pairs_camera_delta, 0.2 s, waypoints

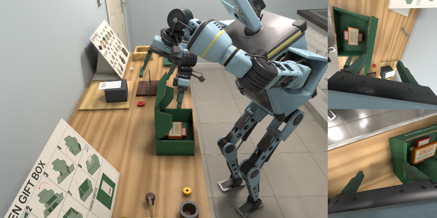R 72 -31 1228, -16 94 29, -4 29 -96, 110. L -28 -139 956, -39 75 53, -92 -36 -17, 84. Base. Camera 729, -4 -83 -56

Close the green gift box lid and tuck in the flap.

R: position x=+0 y=+6 z=+5 rotation rx=+2.2 ry=-0.2 rz=-0.5 grip=-1 | L: position x=+22 y=+12 z=+3 rotation rx=-0.1 ry=+0.3 rz=-0.5 grip=-14 | base forward=+0 left=+0 turn_left=+0.0
